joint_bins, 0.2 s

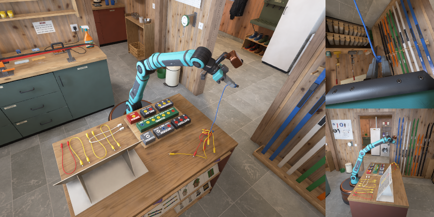R joints -26 19 46 33 67 -36, 788 486 475, 38 75 -54, -89 45 0, 12. Base. Camera 1442 -65 979, -71 20 -67, 23 97 4

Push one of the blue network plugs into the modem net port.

129 119 154 134 114 116 0 128 128 128
